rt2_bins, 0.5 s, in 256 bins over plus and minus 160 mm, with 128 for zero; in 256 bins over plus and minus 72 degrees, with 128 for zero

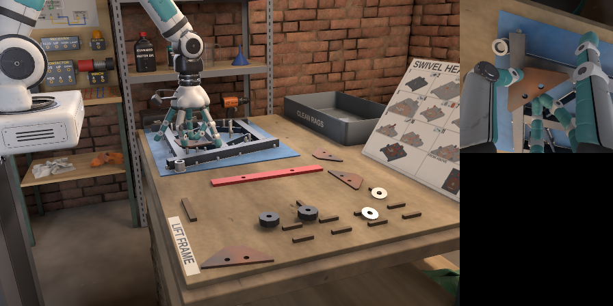R 450 49 77, -3 -4 -100, 63 78 -5, 29, tips 0 -44 144, 96 -31 143, 7 10 143, -5 10 143, -94 -31 143. Base. Camera 258 -982 394, 26 91 -33, 96 -29 -4

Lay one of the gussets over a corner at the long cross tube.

0 129 130 123 130 128 128 232 128 128 128 128 128 128 128 128 128 128 128 128 128 128 128 128 128 128
